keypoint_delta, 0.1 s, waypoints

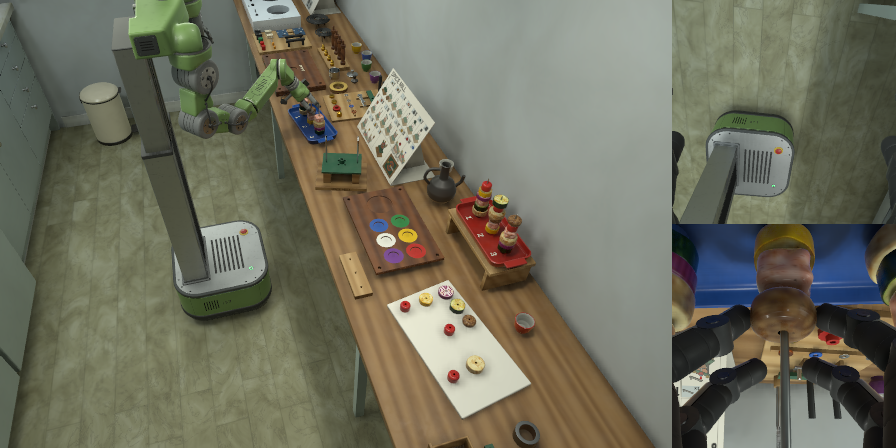R -97 1191 1906, 52 82 23, -41 0 91, 35, tips 19 -25 147, 18 25 147, -18 19 145, -18 -19 145. L -695 1133 2404, 0 100 0, 93 0 36, 126, tips 18 74 147, 18 -74 147, -18 -74 147, -18 74 147. Base. Camera 2141, 0 71 70, 100 0 0

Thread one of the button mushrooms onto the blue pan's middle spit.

R500507500502500496498500505t500497500i500503500m500503500r500497500 L500500500500499499500500500 B500500500
